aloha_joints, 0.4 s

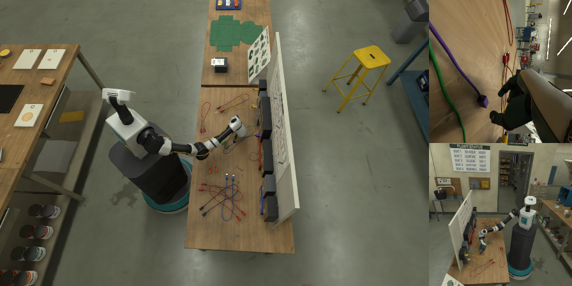R joints 40 25 66 70 -76 -123, 648 -306 48, 73 8 -68, -11 99 0, 19, tips 15 23 124, 15 71 125, 6 43 74, -10 41 66, -21 39 60. Torso joints 324. Base. Camera -148 -897 1562, 31 35 -88, 68 -73 -5
[0.693, 0.428, 1.154, 1.221, -1.326, -2.149, 0.20, 0.015, 0.023, 0.124, 0.015, 0.071, 0.125, 0.006, 0.043, 0.074, -0.010, 0.041, 0.066, -0.021, 0.039, 0.060, 0.324, 0.000, 0.000, 0.000]

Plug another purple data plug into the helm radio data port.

[0.683, 0.416, 1.068, 1.262, -1.258, -2.275, 0.19, 0.016, 0.023, 0.124, 0.015, 0.071, 0.125, 0.006, 0.044, 0.074, -0.010, 0.041, 0.066, -0.021, 0.039, 0.060, 0.324, 0.000, 0.000, 0.000]
